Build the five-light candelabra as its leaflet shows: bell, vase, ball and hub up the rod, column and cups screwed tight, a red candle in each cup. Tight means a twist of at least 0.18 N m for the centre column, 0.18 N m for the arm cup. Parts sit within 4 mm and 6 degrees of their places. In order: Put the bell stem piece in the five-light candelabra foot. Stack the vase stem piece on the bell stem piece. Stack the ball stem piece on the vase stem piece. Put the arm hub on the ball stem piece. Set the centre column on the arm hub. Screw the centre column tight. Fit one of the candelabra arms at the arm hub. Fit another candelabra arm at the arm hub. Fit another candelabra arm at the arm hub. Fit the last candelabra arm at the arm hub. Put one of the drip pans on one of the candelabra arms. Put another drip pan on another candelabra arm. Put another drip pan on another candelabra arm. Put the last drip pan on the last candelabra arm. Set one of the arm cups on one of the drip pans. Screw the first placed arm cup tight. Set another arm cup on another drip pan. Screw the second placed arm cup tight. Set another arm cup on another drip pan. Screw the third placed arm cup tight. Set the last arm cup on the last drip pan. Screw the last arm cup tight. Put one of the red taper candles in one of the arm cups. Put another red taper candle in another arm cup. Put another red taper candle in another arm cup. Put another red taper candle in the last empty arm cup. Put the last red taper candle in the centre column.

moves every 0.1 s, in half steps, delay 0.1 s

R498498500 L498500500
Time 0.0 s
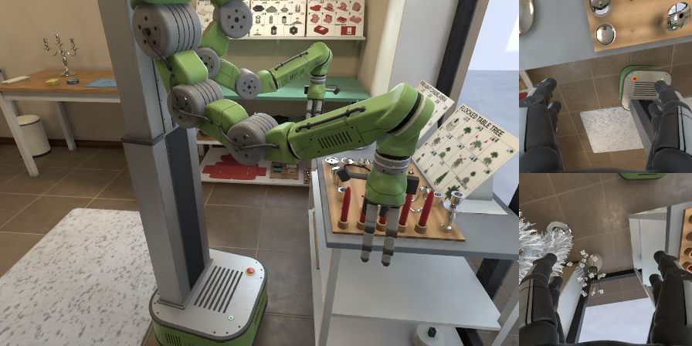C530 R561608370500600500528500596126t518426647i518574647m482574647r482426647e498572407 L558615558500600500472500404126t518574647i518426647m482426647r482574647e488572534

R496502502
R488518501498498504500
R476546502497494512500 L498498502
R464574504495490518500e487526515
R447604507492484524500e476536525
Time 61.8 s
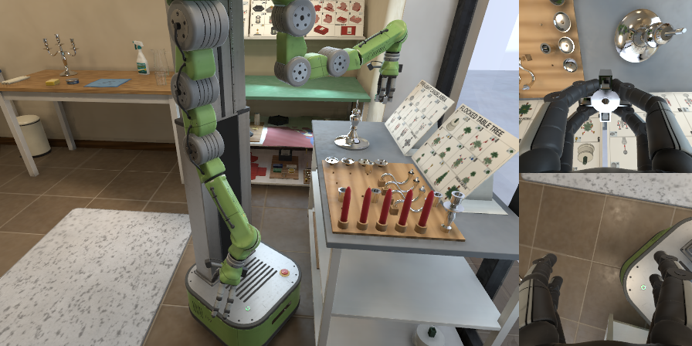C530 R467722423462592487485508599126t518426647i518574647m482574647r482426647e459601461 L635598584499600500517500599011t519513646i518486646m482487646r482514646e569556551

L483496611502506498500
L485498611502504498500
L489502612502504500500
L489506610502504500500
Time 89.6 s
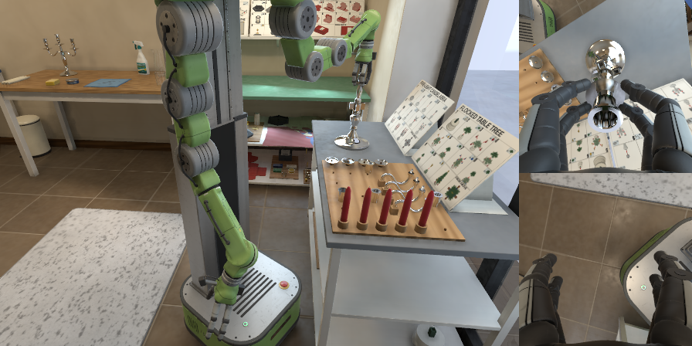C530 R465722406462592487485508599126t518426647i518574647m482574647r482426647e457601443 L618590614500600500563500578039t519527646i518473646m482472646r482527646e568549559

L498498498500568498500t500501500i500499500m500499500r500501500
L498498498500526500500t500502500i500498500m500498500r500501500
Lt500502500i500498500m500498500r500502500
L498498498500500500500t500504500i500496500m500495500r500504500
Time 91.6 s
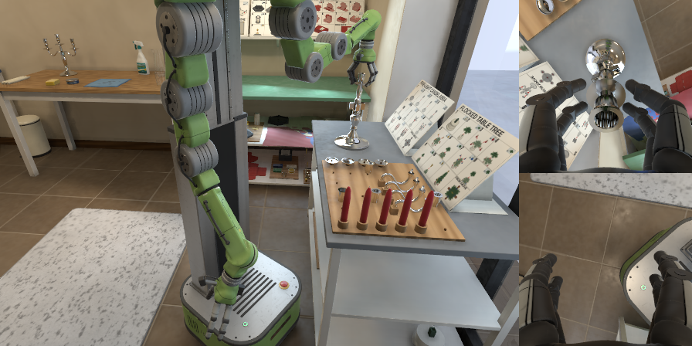C530 R465722406462592487485508599126t518426647i518574647m482574647r482426647e456602444 L618590614500600500414500551052t519534646i518466646m482466646r482534646e567543557

L498498500500386500500e500500502
L498498500500388500500e500500500
L498498498500388500500e500502500
L496498498500386498500e498502500
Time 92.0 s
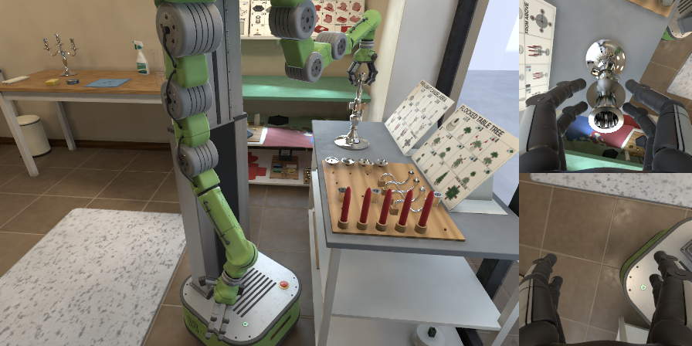C530 R465722406462592487485508599126t518426647i518574647m482574647r482426647e456602444 L618590614500600500404500472052t519534646i518466646m482466646r482534646e567543558

L498498498500386498500e500500500
L498498500498386500500e500500502
L498498500498386500500e502500502
L498498500500386500500e500500500
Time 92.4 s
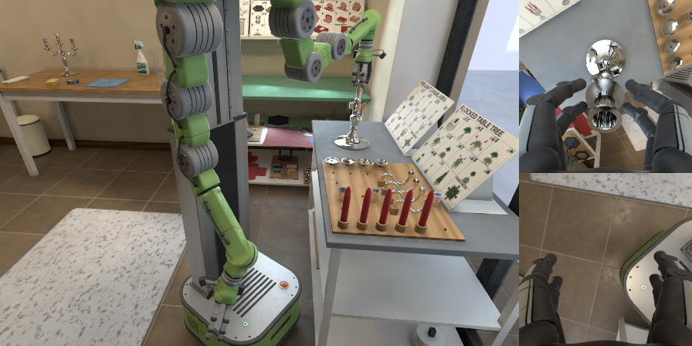C530 R465722406462592487485508599126t518426647i518574647m482574647r482426647e456602444 L618590614500600500455500411052t519534646i518466646m482466646r482534646e567543558

L498498498500386500500e500502498
L498498498500386500500t499495500i500505500m500505500r500495500e500500498
L498498498500388500500e500498500
L498498498500418500500
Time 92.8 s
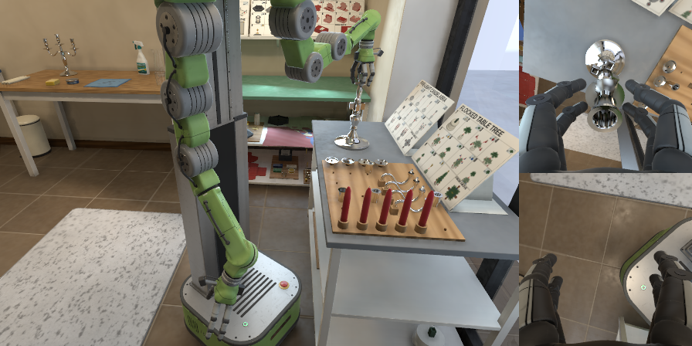C530 R465722406462592487485508599126t518426647i518574647m482574647r482426647e456602444 L618590614500600500535500406051t519533646i518467646m482467646r482533646e567543558

L498498498500480500500t500496500i500505500m500505500r500496500
L498498498500542498500t501500500i500500501m500500501r500496500
L498498498500586498500m500499500r500496500
L498500498502606500500t500497500i500505499m500505499
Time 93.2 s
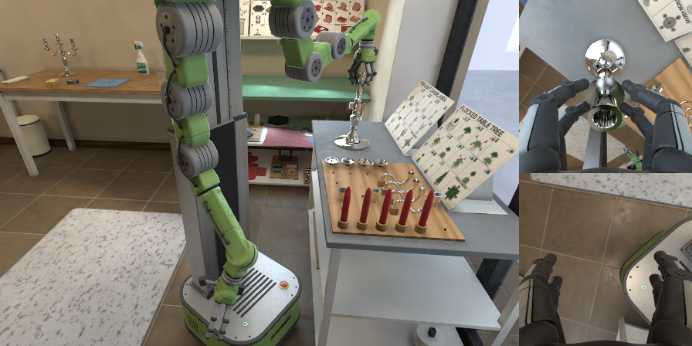C530 R465722406462592487485508599126t518426647i518574647m482574647r482426647e456602443 L618590614501600500554500416043t518529647i518470647m482470647r482528646e567543557

L500498500502612500500t500491498i500514496m500513496r500489497
L500498500500614500500t500486496i500522493m500521494r500481494
L498498500500614500500t500487496i500522493m500521494r500480494
L498498498502614500500r500480494
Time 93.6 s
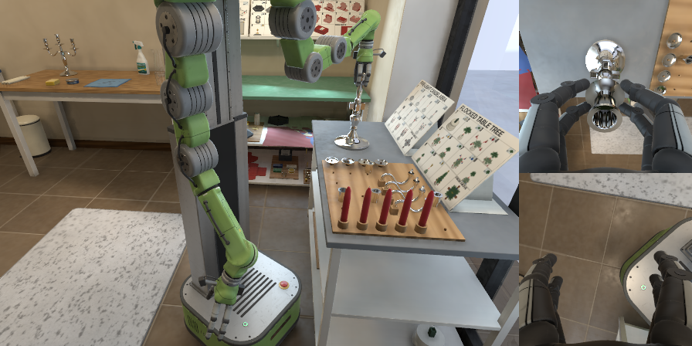C530 R465722406462592487485508599126t518426647i518574647m482574647r482426647e456602443 L618590614500600500479500402039t519527646i518471646m482472646r482527646e567547558

L500498498502614500500m500518495e502506502
L500498498500614500500
L498498498500614500500i500519495e502498502
L498498498500614500500e500498500
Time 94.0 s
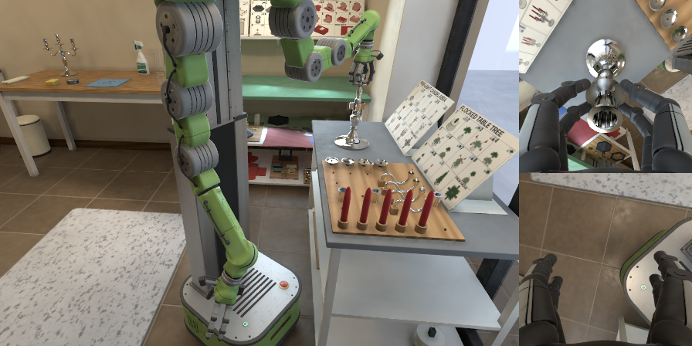C530 R465722406463592487485508599126t518426647i518574647m482574647r482426647e457602443 L618591614500600500414500449038t519526646i518472646m482473646r482527646e568549559

L500498496502614500500e500496498
L500498496502614500500
L498498496500614500500e502502500
Re496504504 L498498498500614500500e500496500
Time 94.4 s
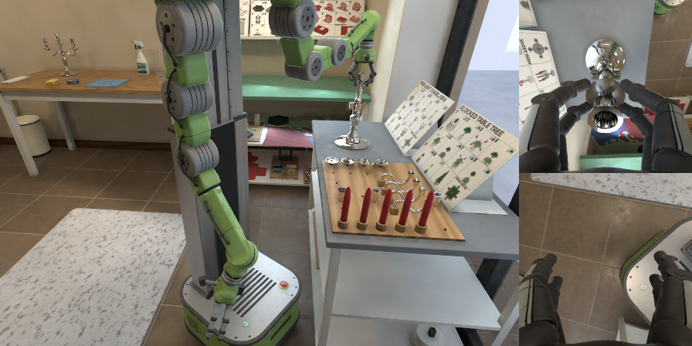C530 R465722406462592487485508599126t518426647i518574647m482574647r482426647e457601443 L618591614500600500404500528038t519526646i518472646m482473646r482527646e568549559

L498498498500614500500
L498498496500614500500e500502500
L498498498500614500500e500500500
L498498496502614500500e500500498
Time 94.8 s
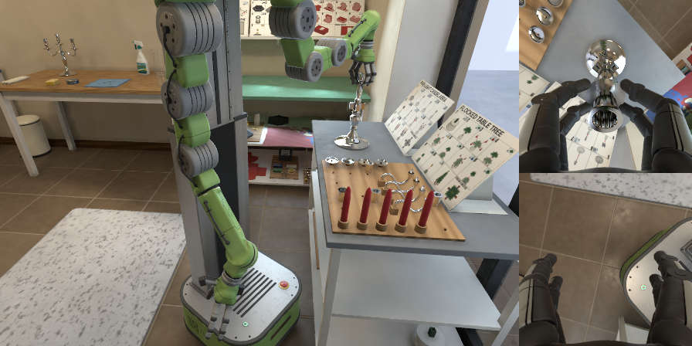C530 R465722406462592487485508599126t518426647i518574647m482574647r482426647e456602443 L618591614500600500455500590038t519526646i518472646m482473646r482527646e568549559

L498498496502614500500e500502498
L498498498500612500500e500502500
L498498498500612500500e500502502
L498498498500614500500t499493498i500511497m500510497r500488497e500502500
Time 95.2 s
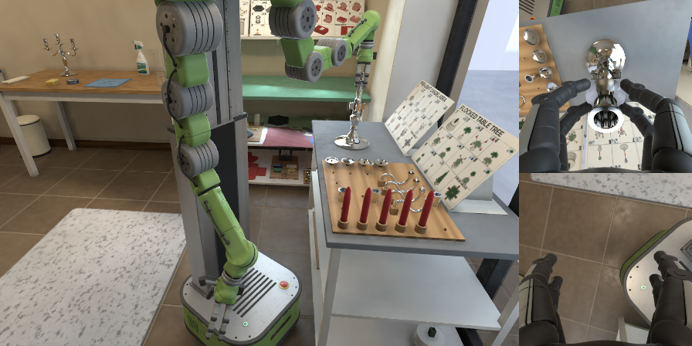C530 R465722406462592487485508599126t518426647i518574647m482574647r482426647e457602443 L618591614500600500535500594039t519527646i518472646m482473646r482527646e568549559

L498498498500614500500t500499500i500501500m500501500r500499500e500500500
L498498498500584500500t500501500i500499500m500499500r500501500
L498498498500520500500t500502500i500499500m500499500r500501500
L498498498500458498500t500502500i500499500m500498500r500502500
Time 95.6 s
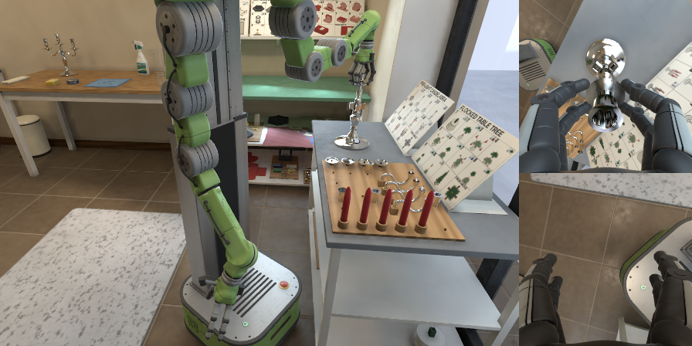C530 R465722406462592487485508599126t518426647i518574647m482574647r482426647e457602443 L618591614500600500589500545041t519528646i518471647m482472646r482529647e568549559

L498498498500414498500t500502500i500498500m500498500r500502500
L498498498500392500500t500504500i500496500m500495500r500504500
L498498500500386500500t499504500
L498498500500386500500r500503500e498484498
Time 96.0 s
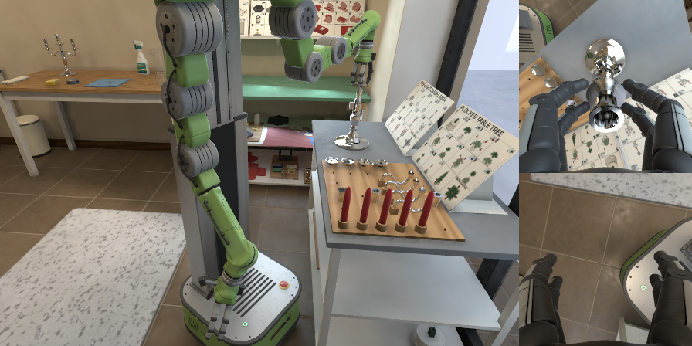C530 R465722406462592487485508599126t518426647i518574647m482574647r482426647e457602443 L618591613500600500557500582047t519531646i518469647m482469646r482531646e567546558

L498498500500388500500
L500498498500386500500e500492500
L498498498500386500500e500500502
L498498498498386498500e500502502
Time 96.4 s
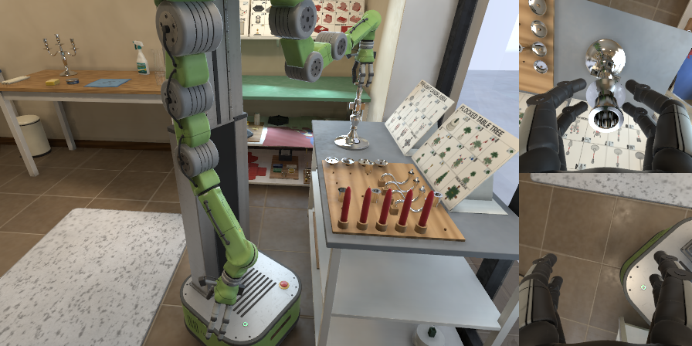C530 R465722406462592487485508599126t518426647i518574647m482574647r482426647e457602443 L618591614500600500478499598052t519534646i518466647m482466646r482534646e567543557

L498498500498386498500e500498502
L498498500500386500500e500498502
L498498498500388500500e502500502
L498498498500386500500e500502502
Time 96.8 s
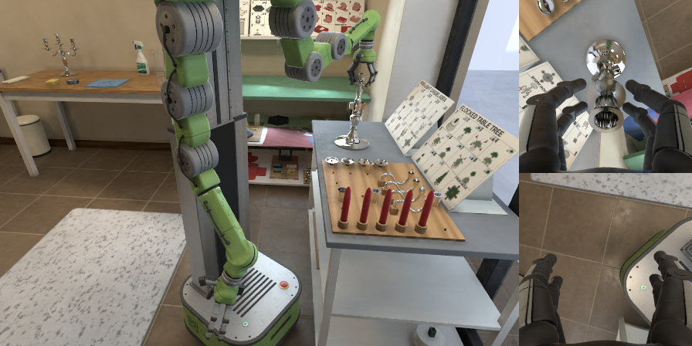C530 R465722406462592487485508599126t518426647i518574647m482574647r482426647e457602443 L618591614500600500414500551052t518534646i518466647m482466646r482534646e567543558

L496498498498386500500e500500502
L498498500498386500500e500498502
L498498500500388498500e500500502
L498498498500388500500e500504500
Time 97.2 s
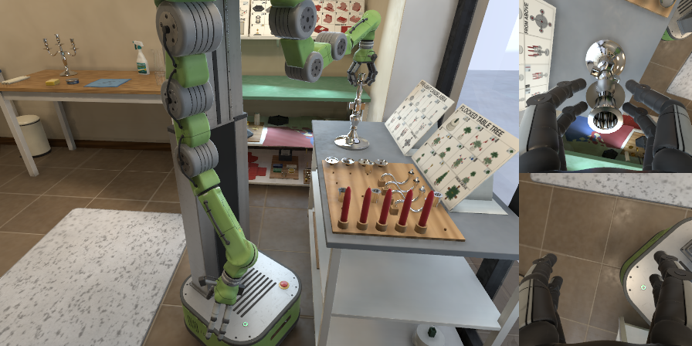C530 R465722406462592487485508599126t518426647i518574647m482574647r482426647e456602443 L618591614500600500404500471052t518534646i518466647m482466646r482534646e567543558

L498498498500386500500
L498498498500386500500e500498500
L498498498500386498500e500504500
L498500498500388498500e500502500
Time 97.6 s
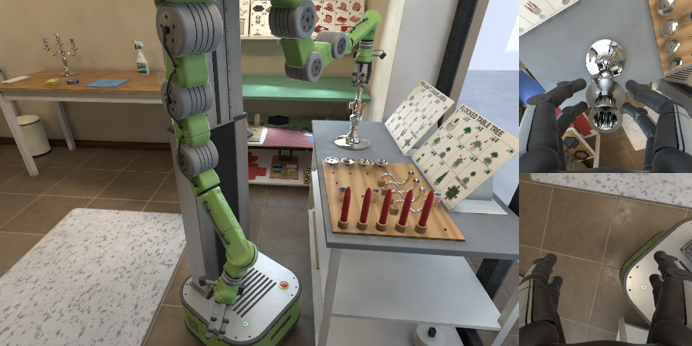C530 R465722406462592487485508599126t518426647i518574647m482574647r482426647e456602444 L618590614500600500456500410052t518534646i518466647m482466646r482534646e567543557

L498498500500386500500e500498502
L498498500498386500500t500495500i500505500m500505500r500495500e502502502
L498498498500386500500e500500500
L498498498500406500500i500505500e500498500
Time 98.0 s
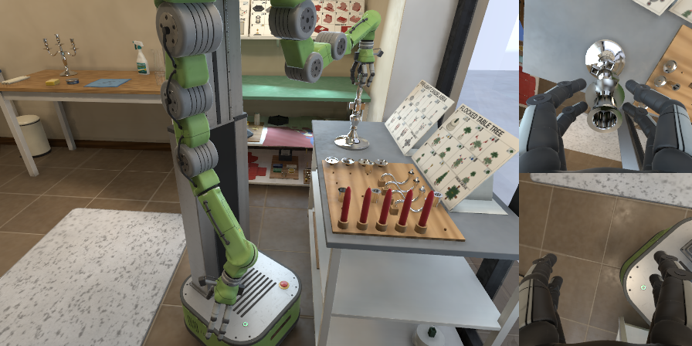C530 R465722406462592487485508599126t518426647i518574647m482574647r482426647e456602444 L618591614500600500535500406051t518533646i518467647m482466646r482533646e567543558

L498498498500450500500t500495500i500505500m500505500r500495500
Lt500495500i500500499m500500501r500495500
Lt500498500i500501500r500499500
Lt500496499i500509498m500508498r500493498
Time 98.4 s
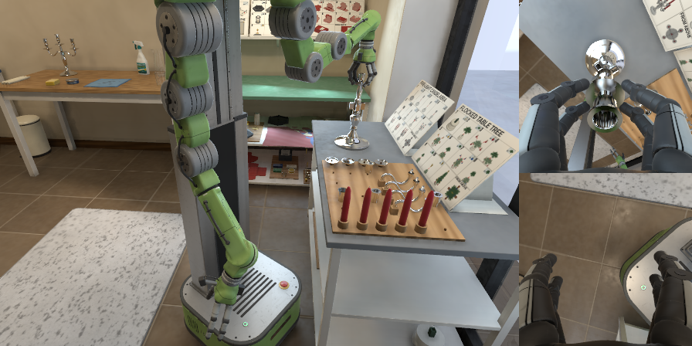C530 R465722406462592487485508599126t518426647i518574647m482574647r482426647e456602444 L618591614500600500571500429042t518528647i518470647m482470647r482528647e567543557

L496498500500510500500t500491497i500518496m500518495r500486496
L496498500500530500500t500487496i500523493m500523493r500480494
L498498498500558500500m500520494
Re500498500 L498498498502588500500i500520494e504522504
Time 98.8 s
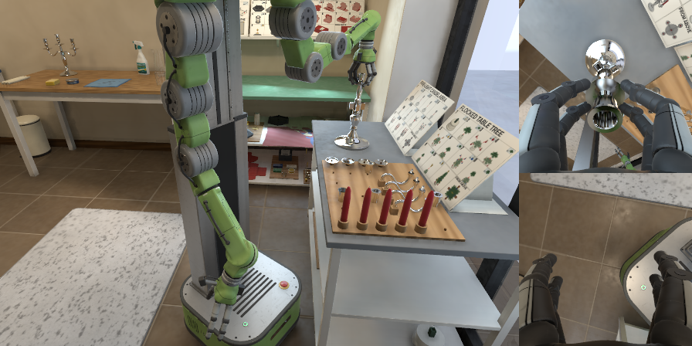C530 R465722406462592487485508599126t518426647i518574647m482574647r482426647e456602444 L618591614500600500564500423039t519527646i518472646m482472646r482527646e567543558

L498498498502606498500
L498498498500612500500
L498498498500614500500
L500498498500614500500
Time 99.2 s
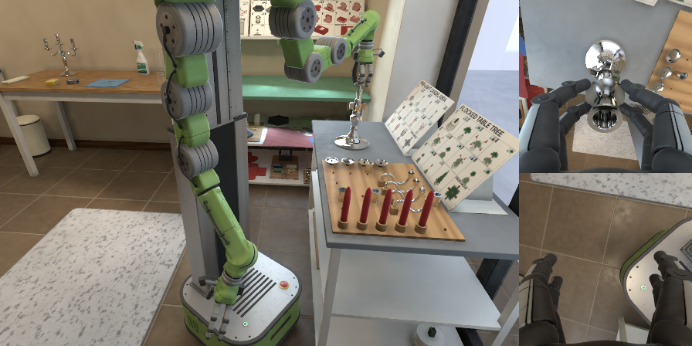C530 R465722406462592487485508599126t518426647i518574647m482574647r482426647e456602444 L618591614501600500499500400039t519527646i518472646m482472646r482527646e567547558

L498498498500614500500e502504502
L498498498502612500500
L500498498502614500500e500498500
L500498498500614500500
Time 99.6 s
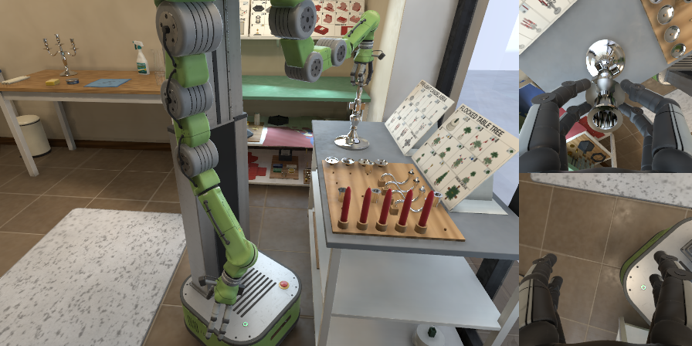C530 R465722406463592487485508599126t518426647i518574647m482574647r482426647e457602443 L618591614500600500426500433038t519527646i518472646m482473646r482527646e568549559

L498498498500614500500e502498500
Re496504504 L498498498500612500500e500496500
L500498498502614500500e500496498
L500498496502614500500
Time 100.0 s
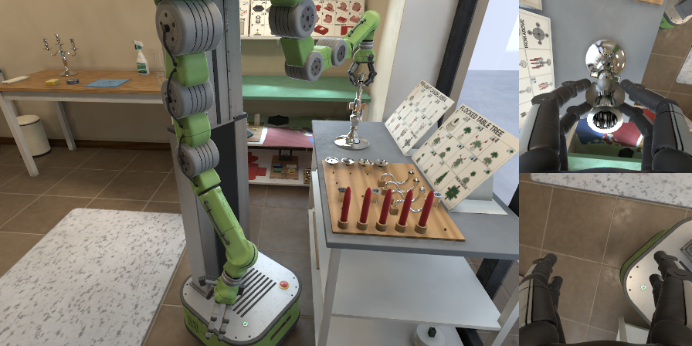C530 R465722406463592487485508599126t518426647i518574647m482574647r482426647e457601443 L618591614500600500400500508038t519527646i518473646m482473646r482527646e568549559

L498498496500614500500e500504500
L498498498500614500500e500500500
L498498498500614500500e500498500
L498498496500612500500e500500500
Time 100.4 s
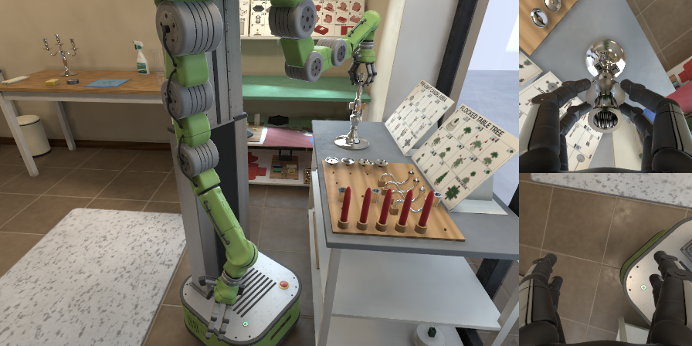C530 R465722406463592487485508599126t518426647i518574647m482574647r482426647e457601443 L618591614500600500438500579038t519527646i518473646m482473646r482527646e568549559

L498498498500614500500e500502500
L498498498500614500500e500502500
L498498498500614500500e500500500
L498498498500614500500e500502500
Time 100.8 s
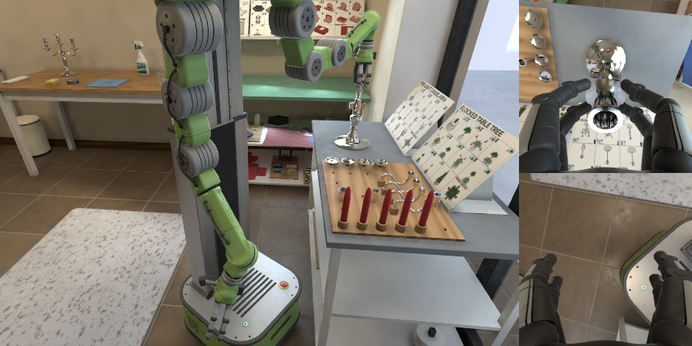C530 R465722406462592487485508599126t518426647i518574647m482574647r482426647e457602443 L618591614500600500515500599038t519527646i518473646m482473646r482527646e568549559

L498498498500614500500t500493498i500511497m500510497r500489497e500502500
L498498498502614500500t500499500i500501500m500501500r500499500
L498498498500582498500t500501500i500499500m500499500r500501500
L498498498500518498500t500502500i500499500m500499500r500501500
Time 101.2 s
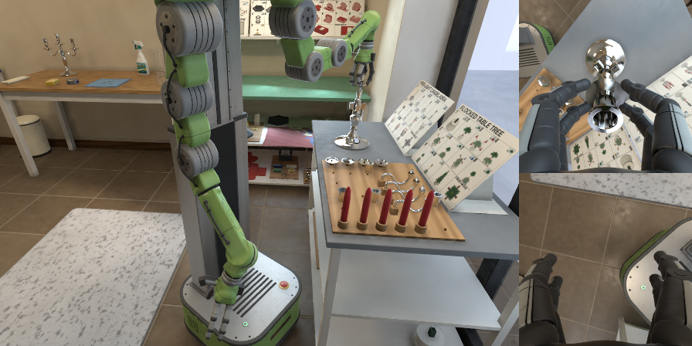C530 R465722406462592487485508599126t518426647i518574647m482574647r482426647e457602443 L618591614500600501583500556040t519528646i518472646m482472646r482528646e568550559

L498498498500456500500t500502500i500499500m500498500r500502500
L498498498500414500500t500502500i500498500m500498500r500502500
L498498498500394500500t500504500i500495500m500495500r500505500
L498498498500388500500t499504500m500496500
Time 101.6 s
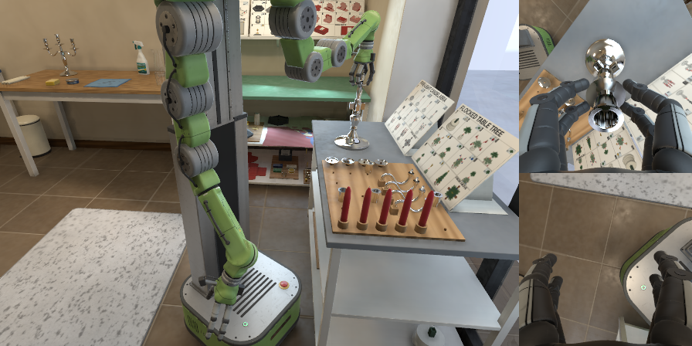C530 R465722406462592487485508599126t518426647i518574647m482574647r482426647e457602443 L618591614500600500572500570045t519530647i518470647m482470646r482530647e568549558

L500498498498386500500r500503500
L498498500498386500500i500499500
L498498500500386500500e498490500
L498498500500388500500e500502500
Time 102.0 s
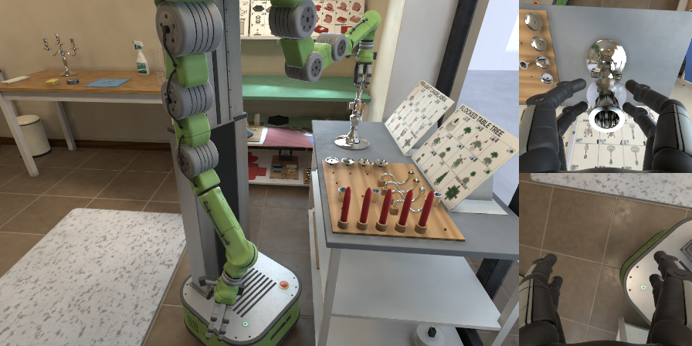C530 R465722406462592487485508599126t518426647i518574647m482574647r482426647e457602443 L618591614500600500498500600052t518534647i518466647m482466646r482534647e567543558

L498498498500388500500
L498498500500386500500e500496500
L498498498500386498500e500504502
L498498498500388498500e500506502
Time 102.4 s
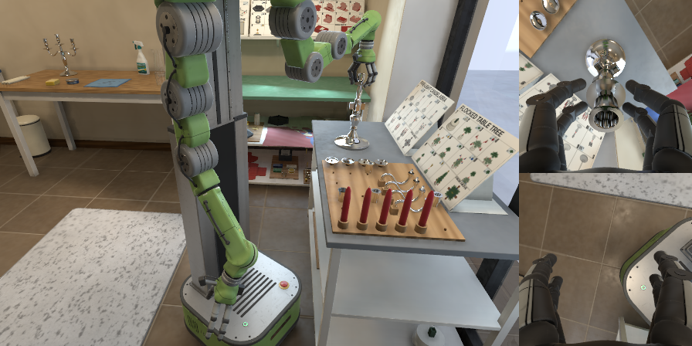C530 R465722406462592487485508599126t518426647i518574647m482574647r482426647e456602444 L618591614500600500426500567052t518534647i518466647m482466646r482534647e567543557

L498498498500386500500e500500502
L498500498498386500500e502498502
L498498500498386500500e500498502
L498498500500386498500e500500502
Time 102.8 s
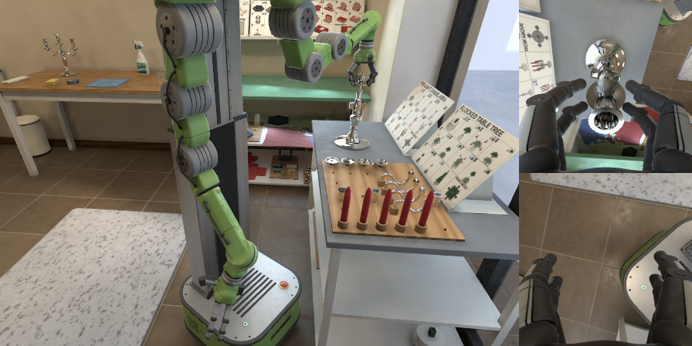C530 R465722406462592487485508599126t518426647i518574647m482574647r482426647e456602444 L618591613500600500400500492052t518534647i518466647m482466646r482534647e567543557

L498498498500386500500e500500500
L498498498500386500500e500500500
L498498498500386500500e500500500
L498498500500388498500e500504500
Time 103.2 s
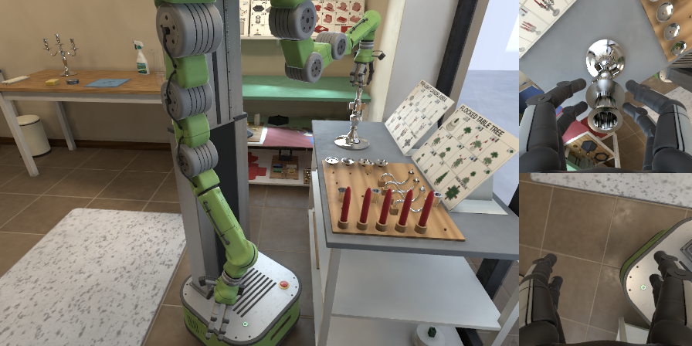C530 R465722406462592487485508599126t518426647i518574647m482574647r482426647e456602444 L618591614500600500438500421052t518534647i518466647m482466646r482534647e567543557

L498498500500388498500e500502500
L496498498500386500500e500500500
L496498498500386500500t500495500i500505500m500505500r500495500e500496500
L498498498500386498500e500500500
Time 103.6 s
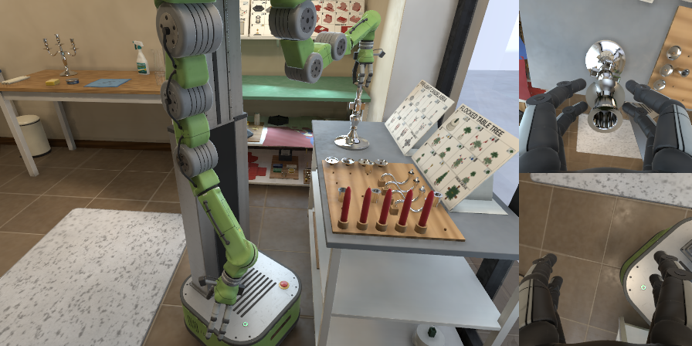C530 R465722406462592487485508599126t518426647i518574647m482574647r482426647e456602444 L618591614500600500515500401052t518534647i518466647m482466646r482534647e567543557

L498498498500408498500t500495500i500505500r500495500
L498498498500450500500t500495500i500505500m500505500r500495500
Lt500495500i500499500m500505500r500495500
Lt500498499i500503499m500503499r500497499
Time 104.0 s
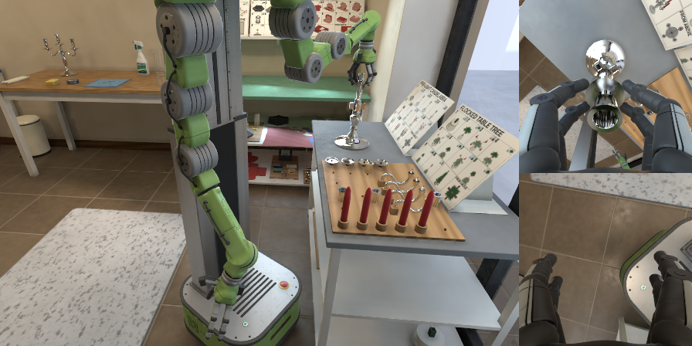C530 R465722406462592487485508599126t518426647i518574647m482574647r482426647e456602444 L618591614500600501570500429043t518529647i518470647m482470647r482529647e566542557

Lt500493498i500511497m500511497r500490497
L498498500500522500500t500491497i500517496m500515496r500486496e502510504
Re502496496 L498498500500564500500t500489497i500518495m500517495r500485496
L498498498500598500500t500488497i500519495m500518495r500483495
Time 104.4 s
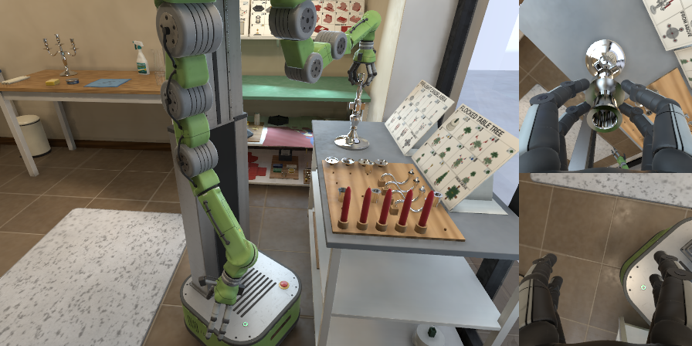C530 R465722406462592487485508599126t518426647i518574647m482574647r482426647e456602444 L618591614500600500567500426040t518528646i518471646m482472646r482527646e567543557

L500498498500612500500t500487496i500520494m500519494r500481494e504522506
L500498498500614500500
L500498498500614500500
L500498498500614500500m500519494
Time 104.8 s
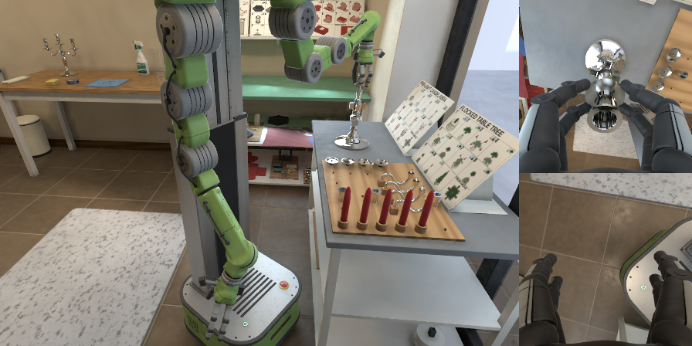C530 R465722406463592487485508599126t518426647i518574647m482574647r482426647e456602444 L618591614500600500498500400039t519527646i518472646m482472646r482527646e567548558

L500498498500614500500e502502502
L500498498500614500500
L500498498500612500500e500498500
L500498498500612500500
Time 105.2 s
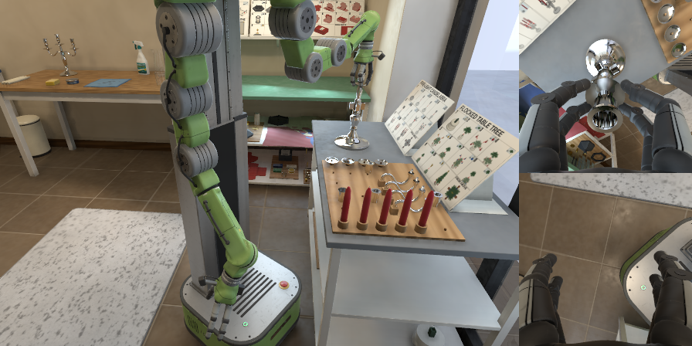C530 R465722406462592487485508599126t518426647i518574647m482574647r482426647e456602444 L618591614500600500425500433039t519527646i518472646m482472646r482527646e568549559

L500498496500614500500e500500500
L500498496502614500500e500498498
L500498496502614500500
L498498496500614500500e500502500
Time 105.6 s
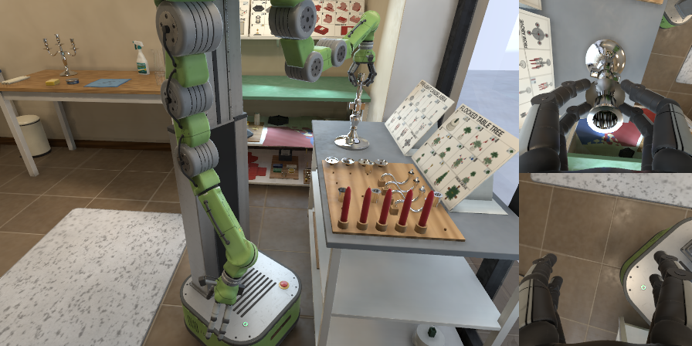C530 R465722406463592487485508599126t518426647i518574647m482574647r482426647e457601443 L618591614500600500400500509039t519527646i518472646m482473646r482527646e568549559

L498498496500614500500e500496500
Re496502504 L498498496500604500500
L498498496500588500500e500500500
L498498496500572500500
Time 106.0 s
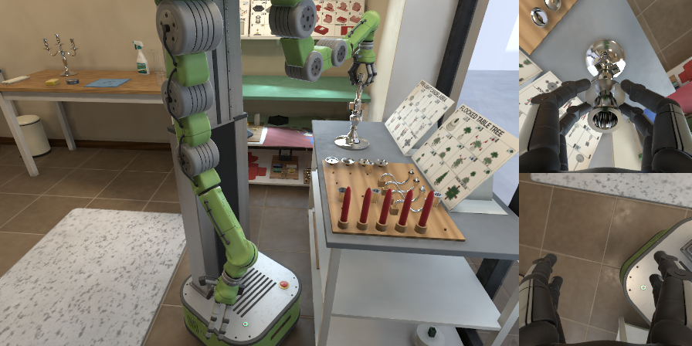C530 R465722406462592487485508599126t518426647i518574647m482574647r482426647e457601443 L618591614500600500436500577039t519527646i518472646m482473646r482527646e568550559

L498498496500566500500e500498498
L498498496502558500500
L498498496500542500500
L498498496500528500500
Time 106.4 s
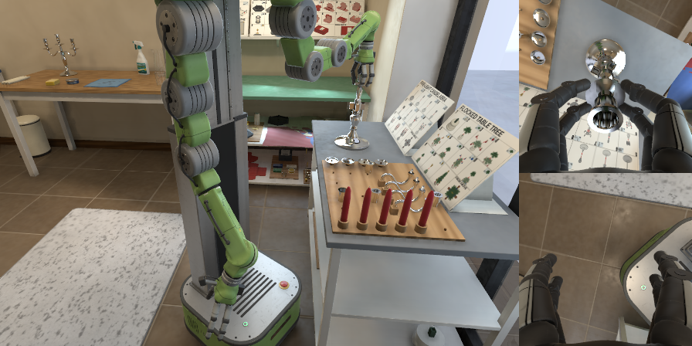C530 R465722406462592487485508599126t518426647i518574647m482574647r482426647e457601443 L618591614500600500479500598039t519527646i518472646m482473646r482527646e568550559

L498498498500522500500
Re500502500 L498498498500522498500e498496498
L498498498500522498500
L498500498500522500500
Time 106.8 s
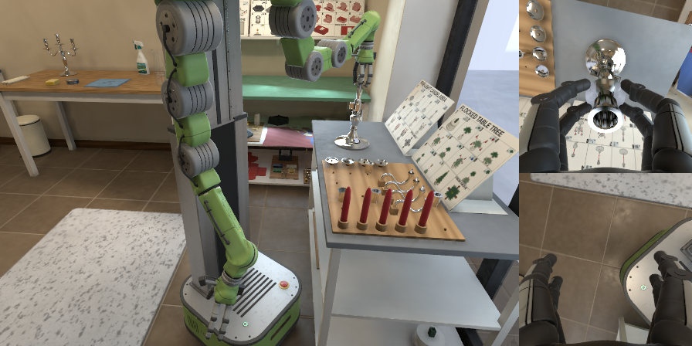C530 R465722406462592487485508599126t518426647i518574647m482574647r482426647e457601443 L618591614500600500497500600039t519527646i518472646m482473646r482527646e568550559

L498500498500524500500
L496500498500524500500
L496500498500524500500i501520494m501516495r501480494
L496500498500524500500
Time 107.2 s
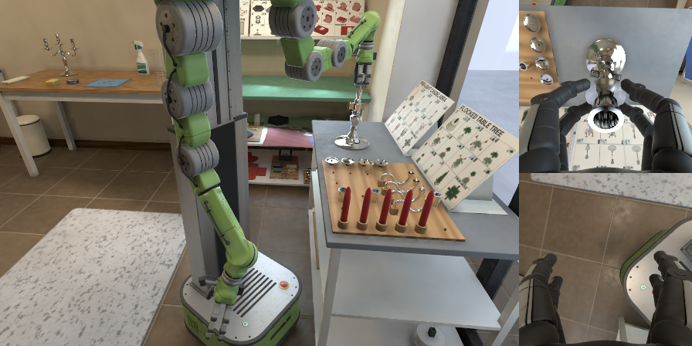C530 R465722406462592487485508599126t518426647i518574647m482574647r482426647e457601443 L618591614500600500512500599039t520527646i518472646m482474646r482527646e568550559

Re500502500 L496500498500524500500e500496500
L496500498500530500500
L496500498500548500500
L498500498500550500500
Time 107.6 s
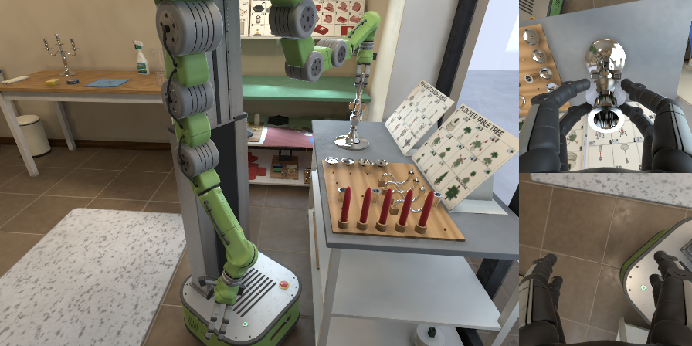C530 R465722406462592487485508599126t518426647i518574647m482574647r482426647e457601443 L618591614500600500529500596039t520527646i518472646m482475646r482527646e568550558

L498500498500532500500i501519495m501516496r501480494
Li501519495m501516496r501480494
L498498498500500500500i501519495m501516496r501480494
Li502519495m502516496r502480494
